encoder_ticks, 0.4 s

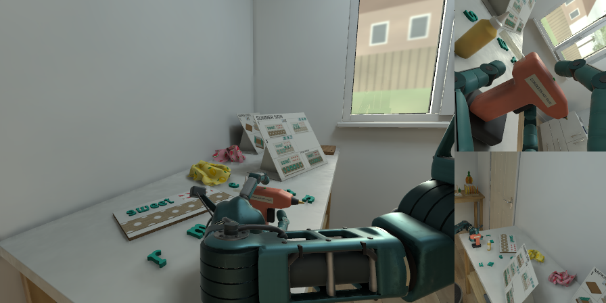R joints -84 13 80 -74 -92 156, 329 253 97, 71 -70 2, -63 -63 45, 70, tips 0 -43 152, 37 22 151, -37 22 151. Torso joints 638. Base. Camera -75 413 287, 96 -20 -19, -21 -98 -3
1094,2194,2957,1205,996,3823,70,0,-43,152,37,22,151,-37,22,151,638,0,0,2048

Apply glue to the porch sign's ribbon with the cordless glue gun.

1094,2194,2957,1204,996,3824,57,0,-35,139,30,17,139,-35,21,147,638,0,0,2048
